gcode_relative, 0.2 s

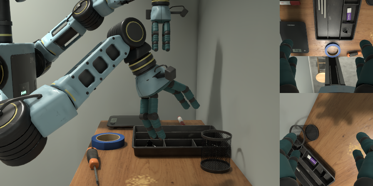R 555 -249 1069, 49 7 -87, -71 -54 -45, 104, tips 19 -60 131, 19 60 131, -19 60 131, -19 -60 131. L 546 95 1230, 0 0 -100, 0 -100 0, 112, tips 19 66 131, 19 -66 131, -19 -66 131, -19 66 131. Camera 476 -940 1250, 0 99 -17, 100 0 -1

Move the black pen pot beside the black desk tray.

T1 G91 G1 X19.9 Y23.9 Z3.6 A-5.2 B0.0 C6.5 S103.6
